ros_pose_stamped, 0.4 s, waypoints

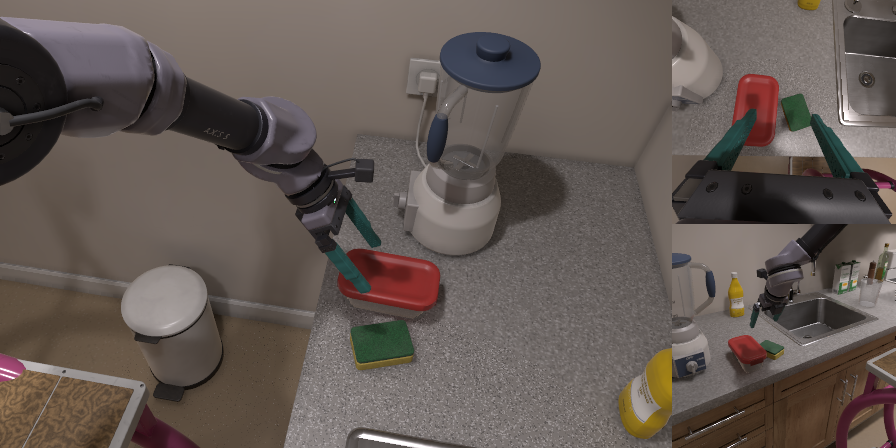R 612 398 170, 54 -6 -84, -5 -100 5, 80. Camera 647 -108 830, -11 65 -75, 98 17 1
pose: {position: {x: 0.6124, y: 0.3983, z: 0.1701}, orientation: {x: 0.958, y: -0.016, z: 0.285, w: 0.028}}
gripper: {position: 0.0800}

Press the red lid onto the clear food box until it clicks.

pose: {position: {x: 0.6004, y: 0.3935, z: 0.1902}, orientation: {x: 0.958, y: -0.016, z: 0.284, w: 0.031}}
